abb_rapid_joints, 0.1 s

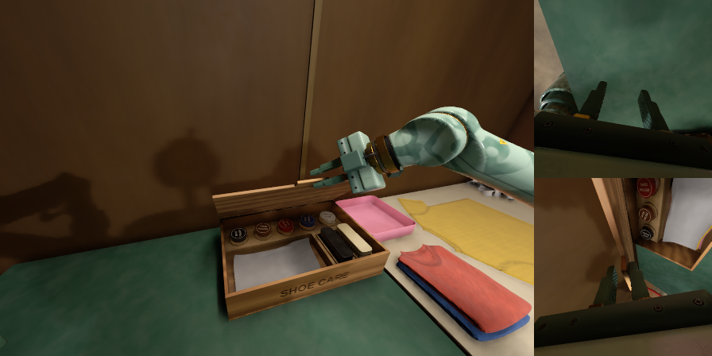R joints 106 76 -64 123 -105 67 -70, 548 -252 1065, 65 50 -57, -67 2 -74, 20. L joints 146 68 -118 126 -108 110 -91, 426 305 940, -1 1 -100, 94 -34 -1, 49. Torso joints 183. Base. Head -17 26. Camera 227 -28 1246, 86 -27 -43, -30 -95 0
T_ROB_R: MoveAbsJ [106.3,76.4,-64.5,123.0,-105.4,67.2,-70.0], vmax, fine, tool0;
T_ROB_R: g_MoveTo 19.6;
T_ROB_L: MoveAbsJ [146.3,67.6,-117.9,125.6,-108.2,110.2,-91.2], vmax, fine, tool0;
T_ROB_L: g_MoveTo 49.3;
Set_torso [183.3];
Set_base [0.0,0.0,0.0];
Set_head [-17.3,25.7];

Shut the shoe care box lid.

T_ROB_R: MoveAbsJ [101.0,82.9,-64.1,127.3,-98.1,56.7,-73.4], vmax, fine, tool0;
T_ROB_R: g_MoveTo 19.4;
T_ROB_L: MoveAbsJ [146.3,67.6,-118.0,125.6,-108.3,110.2,-91.1], vmax, fine, tool0;
Set_base [0.0,-0.1,0.0];
